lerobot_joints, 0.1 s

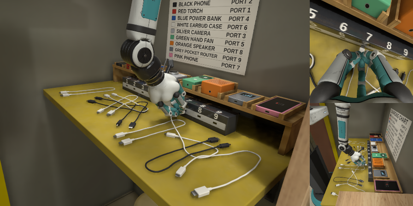R joints 21 73 116 -16 -50 116, 526 -125 43, 66 -3 -75, -42 -85 -33, 7, tips 0 -12 146, 8 -3 145, 6 9 146, -6 11 146, -10 -4 146. Torso joints 964. Base. Camera 28 -582 300, 62 71 -34, 77 -64 5
{"j1.pos": 21.3, "j2.pos": 72.9, "j3.pos": 116.4, "j4.pos": -15.8, "j5.pos": -50.1, "j6.pos": 115.9, "grip.pos": 5, "thumb_x.pos": 0.0, "thumb_y.pos": -11.8, "thumb_z.pos": 146.5, "index_x.pos": 8.3, "index_y.pos": -2.9, "index_z.pos": 144.7, "middle_x.pos": 6.5, "middle_y.pos": 9.1, "middle_z.pos": 145.7, "ring_x.pos": -6.0, "ring_y.pos": 10.6, "ring_z.pos": 146.1, "little_x.pos": -10.4, "little_y.pos": -3.8, "little_z.pos": 145.7, "t1.pos": 963.7, "forward.pos": 0.0, "left.pos": 0.0, "turn_left.pos": 0.0}

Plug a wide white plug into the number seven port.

{"j1.pos": 20.9, "j2.pos": 72.7, "j3.pos": 115.3, "j4.pos": -15.6, "j5.pos": -49.0, "j6.pos": 116.4, "grip.pos": 0, "thumb_x.pos": 0.0, "thumb_y.pos": -4.9, "thumb_z.pos": 142.5, "index_x.pos": 2.3, "index_y.pos": -1.0, "index_z.pos": 140.7, "middle_x.pos": 1.5, "middle_y.pos": 2.1, "middle_z.pos": 140.7, "ring_x.pos": -2.1, "ring_y.pos": 2.5, "ring_z.pos": 141.0, "little_x.pos": -3.1, "little_y.pos": -1.1, "little_z.pos": 140.7, "t1.pos": 963.7, "forward.pos": 0.1, "left.pos": 0.0, "turn_left.pos": 0.0}
